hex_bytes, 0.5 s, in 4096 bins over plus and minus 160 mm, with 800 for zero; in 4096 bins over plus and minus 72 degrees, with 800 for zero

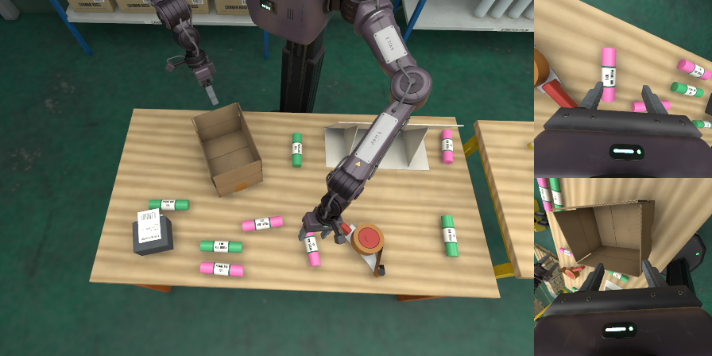R -198 873 703, 25 91 -34, -33 41 85, 70. L 143 1015 243, -21 95 -25, -96 -25 -14, 70. Base. Camera 1153, -1 91 41, 100 1 0

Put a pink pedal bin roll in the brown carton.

7FD8027FE8008008005E37F57F68197F77FE7EB5D1800800800
